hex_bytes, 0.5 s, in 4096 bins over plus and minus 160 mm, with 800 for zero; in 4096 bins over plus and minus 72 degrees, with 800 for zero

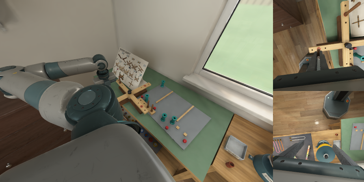R 629 299 -90, 0 100 0, -47 0 88, 128. L -195 533 483, 0 100 0, 82 0 58, 10. Base. Head 62 45. Camera 690, 0 71 70, 100 0 0

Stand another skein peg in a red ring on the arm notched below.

80080080080080080000080180791B7FA8007FAFFF800800800800800
